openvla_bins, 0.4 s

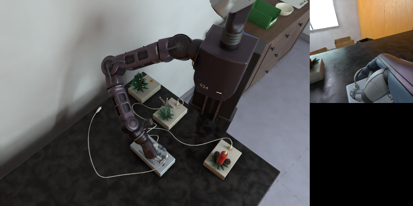R 43 225 1049, 74 34 58, 10 80 -59, 15, tips 13 20 104, 13 58 105, 6 37 62, -8 33 55, -18 34 49. Base. Camera 2071, 0 -57 -82

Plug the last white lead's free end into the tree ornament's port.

118 119 114 128 128 128 48 128 128 128 128 128 128 128 128 128 128 128 128 128 128 128 128 128 128
